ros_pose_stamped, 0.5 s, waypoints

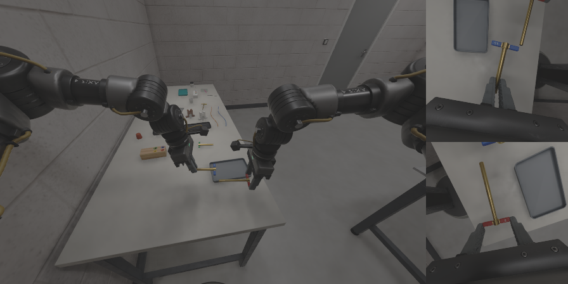R 450 -137 958, 0 12 -99, 100 0 1, 53. L 485 68 979, 0 -27 -96, -100 -1 0, 9. Base. Camera 136 -1 1377, 78 0 -62, -1 -100 0
right_pose: {position: {x: 0.4501, y: -0.1366, z: 0.9578}, orientation: {x: -0.704, y: -0.707, z: -0.044, w: 0.040}}
right_gripper: {position: 0.0529}
left_pose: {position: {x: 0.4848, y: 0.0678, z: 0.9794}, orientation: {x: 0.704, y: -0.697, z: 0.097, w: 0.099}}
left_gripper: {position: 0.0086}
base: {forward: 0.0000, left: 0.0000, turn_left: 0.000}

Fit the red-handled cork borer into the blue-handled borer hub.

right_pose: {position: {x: 0.4852, y: -0.1322, z: 0.9769}, orientation: {x: -0.704, y: -0.707, z: -0.044, w: 0.040}}
right_gripper: {position: 0.0430}
left_pose: {position: {x: 0.4847, y: 0.0680, z: 0.9795}, orientation: {x: 0.704, y: -0.697, z: 0.097, w: 0.099}}
left_gripper: {position: 0.0000}
